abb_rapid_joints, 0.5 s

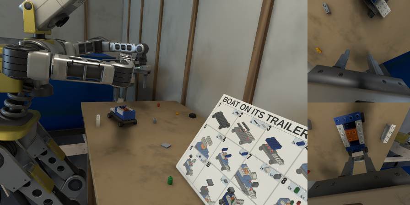R joints 84 -8 -83 79 88 -87 151, 361 159 119, -9 17 -98, -90 -43 1, 30. L joints 102 55 -98 90 97 -91 -91, 481 310 161, 0 0 -100, -81 58 0, 54. Torso joints 332. Base. Camera 301 -930 419, 21 94 -27, 98 -19 9
T_ROB_R: MoveAbsJ [83.8,-8.2,-83.5,78.7,88.1,-86.8,150.9], vmax, fine, tool0;
T_ROB_R: g_MoveTo 30.5;
T_ROB_L: MoveAbsJ [101.8,55.3,-98.4,90.1,96.7,-91.5,-91.3], vmax, fine, tool0;
T_ROB_L: g_MoveTo 53.8;
Set_torso [331.8];
Set_base [0.0,0.0,0.0];

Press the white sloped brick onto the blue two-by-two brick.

T_ROB_R: MoveAbsJ [82.6,-9.4,-84.5,76.9,86.8,-85.1,151.2], vmax, fine, tool0;
T_ROB_R: g_MoveTo 0.0;
T_ROB_L: MoveAbsJ [101.9,55.3,-98.3,90.1,96.7,-91.6,-91.4], vmax, fine, tool0;
